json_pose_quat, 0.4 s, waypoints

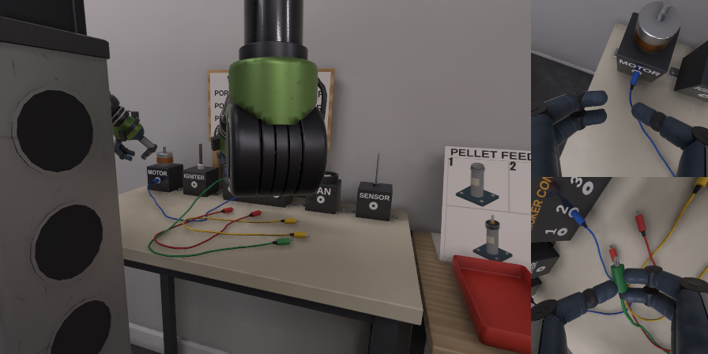R 450 14 110, 34 16 -93, -57 -74 -34, 4, tips 0 -10 126, 12 12 130, -12 10 129. L 523 378 127, 50 18 -85, 28 -96 -4, 25, tips 0 22 130, 12 -21 130, -12 -21 130. Base. Camera -303 -366 312, 91 34 -22, 35 -93 2
{"right": {"position": [0.450, 0.014, 0.110], "rotation": [0.137, -0.924, 0.331, -0.135], "gripper": 0.004, "thumb": [0.000, -0.010, 0.126], "index": [0.012, 0.012, 0.130], "middle": [-0.012, 0.010, 0.129]}, "left": {"position": [0.523, 0.378, 0.127], "rotation": [0.058, -0.953, -0.128, -0.270], "gripper": 0.025, "thumb": [0.000, 0.022, 0.130], "index": [0.012, -0.021, 0.130], "middle": [-0.012, -0.021, 0.130]}, "base": [0.000, 0.000, 0.000]}

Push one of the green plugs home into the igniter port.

{"right": {"position": [0.488, 0.115, 0.099], "rotation": [0.165, -0.947, 0.202, -0.189], "gripper": 0.000, "thumb": [0.000, 0.006, 0.115], "index": [0.012, -0.004, 0.121], "middle": [-0.012, -0.004, 0.121]}, "left": {"position": [0.522, 0.378, 0.127], "thumb": [0.000, 0.022, 0.129], "index": [0.012, -0.022, 0.130]}}
